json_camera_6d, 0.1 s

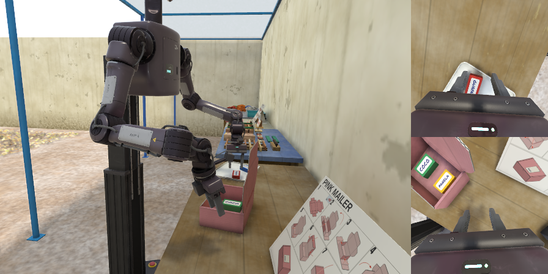R 34 219 800, 28 88 38, 45 23 -87, 45. L 169 162 1434, -2 100 1, -100 -2 -4, 55. Base. Camera 520, 2 -98 -19
{"right": {"position": [0.034, 0.219, 0.800], "rotation": [0.851, -0.409, 0.331, 0.446, 0.228, -0.865], "gripper": 0.045}, "left": {"position": [0.169, 0.162, 1.434], "rotation": [0.044, 0.015, -0.999, -0.999, -0.023, -0.044], "gripper": 0.055}, "base": [0.000, 0.000, 0.000]}

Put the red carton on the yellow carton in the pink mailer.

{"right": {"position": [0.034, 0.219, 0.800], "rotation": [0.850, -0.410, 0.330, 0.446, 0.229, -0.865], "gripper": 0.045}, "left": {"position": [0.178, 0.165, 1.485], "rotation": [-0.120, 0.017, -0.993, -0.992, -0.052, 0.119], "gripper": 0.055}, "base": [0.000, 0.000, 0.000]}
